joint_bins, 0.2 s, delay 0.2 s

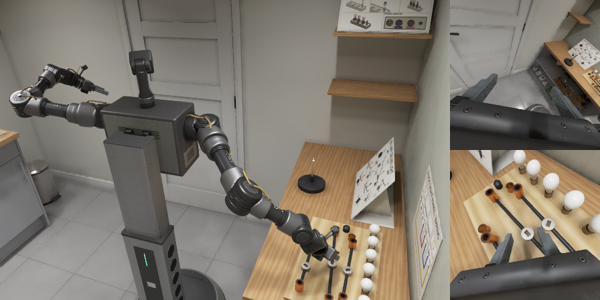R joints 104 144 -130 71 -23 24 -122, -34 -799 98, 57 -32 -75, -50 -87 -1, 51. L joints 66 110 -46 112 -49 43 -92, 388 507 520, 59 -59 -56, -64 -76 13, 110. Torso joints 871. Base. Camera -1117 -815 1186, 80 33 -50, 35 -94 -5

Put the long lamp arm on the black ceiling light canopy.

129 127 127 127 128 128 128 118 128 127 129 128 127 127 129 255 128 128 128 128
